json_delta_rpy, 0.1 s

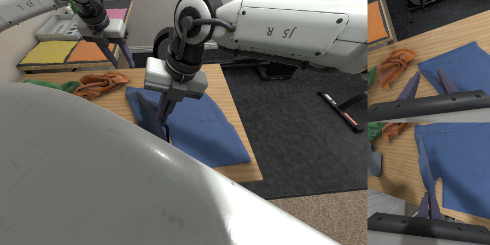R 294 214 999, -20 28 -94, 56 -75 -35, 4. L 427 503 995, 23 13 -96, 44 -90 -1, 58. Base. Head 32 57. Camera 129 36 1331, 46 28 -84, 52 -85 0

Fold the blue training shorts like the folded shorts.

{"right": {"grip": 0.05}, "left": {"position": {"x": 0.7, "y": 9.5, "z": -14.3}, "rotation": {"roll": 0.1, "pitch": -0.5, "yaw": 3.3}}}
